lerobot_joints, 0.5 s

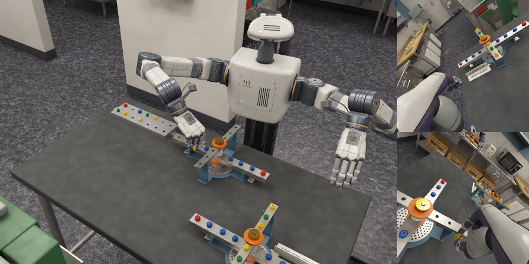R joints 112 37 -95 83 124 -66 -29, 579 -88 155, 0 1 -100, 28 96 1, 4, tips 15 32 125, 16 58 126, 7 45 65, -10 42 58, -22 41 52. L joints 96 64 -58 95 77 -95 27, 557 383 212, 0 0 -100, -100 0 0, 96, tips 15 12 123, 21 -106 124, 4 -106 125, -13 -107 122, -28 -104 102. Torso joints 545. Base. Camera 1465 308 971, -73 -32 -61, -41 91 2
{"right_j1.pos": 111.8, "right_j2.pos": 36.6, "right_j3.pos": -95.5, "right_j4.pos": 82.9, "right_j5.pos": 124.4, "right_j6.pos": -66.2, "right_j7.pos": -29.3, "right_grip.pos": 4, "right_thumb_x.pos": 14.8, "right_thumb_y.pos": 32.5, "right_thumb_z.pos": 124.5, "right_index_x.pos": 16.4, "right_index_y.pos": 57.9, "right_index_z.pos": 125.6, "right_middle_x.pos": 6.6, "right_middle_y.pos": 45.0, "right_middle_z.pos": 65.1, "right_ring_x.pos": -10.0, "right_ring_y.pos": 41.6, "right_ring_z.pos": 57.9, "right_little_x.pos": -21.8, "right_little_y.pos": 41.3, "right_little_z.pos": 52.0, "left_j1.pos": 96.3, "left_j2.pos": 64.3, "left_j3.pos": -58.3, "left_j4.pos": 95.1, "left_j5.pos": 77.5, "left_j6.pos": -94.6, "left_j7.pos": 26.7, "left_grip.pos": 100, "left_thumb_x.pos": 15.1, "left_thumb_y.pos": 12.0, "left_thumb_z.pos": 123.1, "left_index_x.pos": 21.1, "left_index_y.pos": -105.7, "left_index_z.pos": 124.2, "left_middle_x.pos": 4.0, "left_middle_y.pos": -106.2, "left_middle_z.pos": 125.3, "left_ring_x.pos": -12.5, "left_ring_y.pos": -106.9, "left_ring_z.pos": 121.5, "left_little_x.pos": -28.1, "left_little_y.pos": -104.4, "left_little_z.pos": 102.2, "t1.pos": 544.8, "forward.pos": 0.0, "left.pos": 0.0, "turn_left.pos": 0.0}

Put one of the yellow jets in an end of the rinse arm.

{"right_j1.pos": 108.7, "right_j2.pos": 29.2, "right_j3.pos": -95.5, "right_j4.pos": 74.2, "right_j5.pos": 125.3, "right_j6.pos": -65.7, "right_j7.pos": -34.5, "right_grip.pos": 0, "right_thumb_x.pos": 15.8, "right_thumb_y.pos": 39.9, "right_thumb_z.pos": 122.7, "right_index_x.pos": 17.3, "right_index_y.pos": 50.7, "right_index_z.pos": 123.5, "right_middle_x.pos": 6.6, "right_middle_y.pos": 45.0, "right_middle_z.pos": 64.9, "right_ring_x.pos": -10.1, "right_ring_y.pos": 41.2, "right_ring_z.pos": 58.6, "right_little_x.pos": -21.5, "right_little_y.pos": 41.3, "right_little_z.pos": 51.8, "left_j1.pos": 96.3, "left_j2.pos": 64.4, "left_j3.pos": -58.3, "left_j4.pos": 95.1, "left_j5.pos": 77.6, "left_j6.pos": -94.5, "left_j7.pos": 26.7, "left_grip.pos": 100, "left_thumb_x.pos": 15.1, "left_thumb_y.pos": 12.0, "left_thumb_z.pos": 123.1, "left_index_x.pos": 21.1, "left_index_y.pos": -105.7, "left_index_z.pos": 124.2, "left_middle_x.pos": 4.0, "left_middle_y.pos": -106.2, "left_middle_z.pos": 125.3, "left_ring_x.pos": -12.5, "left_ring_y.pos": -106.9, "left_ring_z.pos": 121.5, "left_little_x.pos": -28.1, "left_little_y.pos": -104.4, "left_little_z.pos": 102.2, "t1.pos": 544.7, "forward.pos": 0.0, "left.pos": 0.0, "turn_left.pos": 0.0}
